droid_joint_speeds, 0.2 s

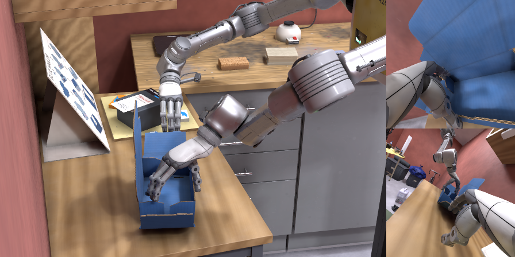R joints 30 54 -36 94 116 -47 -66, 616 -210 57, 13 45 -88, 24 85 47, 65, tips 12 10 134, 25 91 136, 6 91 135, -12 92 131. L joints 81 38 -114 101 25 -70 128, 699 113 67, 19 6 -98, -94 -26 -20, 104, tips 8 13 131, 25 -116 133, 6 -114 134, -11 -116 129. Torso joints 862. Base. Camera 985 1333 911, -23 -85 -47, -96 27 -1

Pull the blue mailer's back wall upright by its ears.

[0.03, -0.03, 0.01, -0.07, 0.02, -0.06, -0.04, 0.39, 0.002, 0.008, 0.000, 0.000, 0.000, 0.000, 0.000, 0.000, 0.000, 0.000, -0.008, 0.000, 0.00, 0.00, 0.00, 0.00, 0.00, 0.00, 0.00, 0.00, 0.000, 0.000, 0.000, 0.000, 0.000, 0.000, -0.002, -0.006, -0.001, 0.000, 0.000, 0.000, 0.000, 0.000, 0.000, 0.00]
